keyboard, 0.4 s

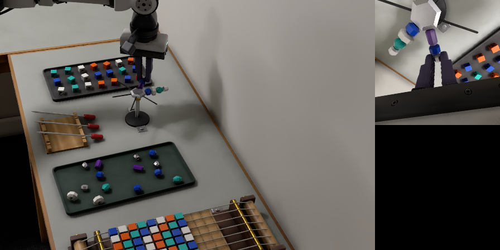R -52 836 1203, 1 100 2, -99 1 17, 12. Base. Camera 930, 5 64 77, 100 -7 0

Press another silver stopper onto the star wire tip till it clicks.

> d1 w11 x12 B -1 0 -0.1
